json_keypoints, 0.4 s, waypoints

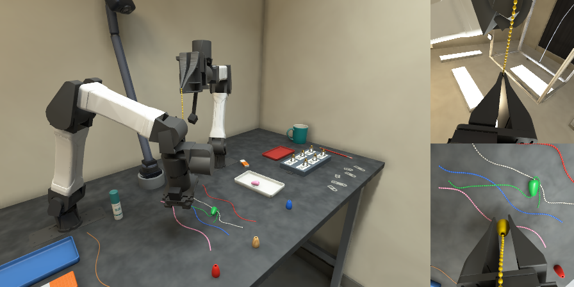R 282 -6 86, -16 20 -97, 76 65 1, 19. L 307 -17 399, 60 -79 11, 80 60 3, 3. Camera 786 -318 476, -72 60 -36, 64 76 -2
{"right": {"points": [301.0, -30.8, 201.7, 267.5, -19.0, 85.5, 297.2, 6.4, 86.0]}, "left": {"points": [235.4, 77.8, 384.9, 316.2, -10.6, 398.9, 298.2, -24.2, 398.1]}}

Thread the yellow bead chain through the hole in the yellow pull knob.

{"right": {"points": [301.1, -30.8, 201.7, 268.4, -18.4, 85.4, 296.5, 5.6, 86.0]}, "left": {"points": [234.8, 78.5, 381.2, 315.6, -10.3, 391.8, 298.0, -23.6, 391.1]}}
